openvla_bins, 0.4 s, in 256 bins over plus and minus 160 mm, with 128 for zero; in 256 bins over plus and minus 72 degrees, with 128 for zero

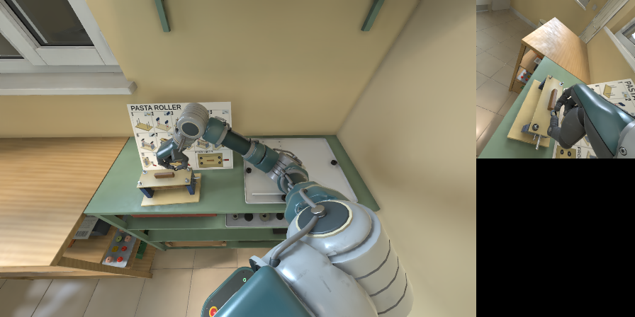R -216 36 560, 3 66 75, -100 -5 8, 3, tips 18 33 107, 19 58 108, 6 45 65, -10 41 58, -22 41 52. Base. Head -39 50. Camera 618, 0 -64 -77

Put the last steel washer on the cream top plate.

47 142 137 128 121 119 0 128 128 128 128 128 128 128 128 128 128 128 128 128 128 128 128 128 128 128 128
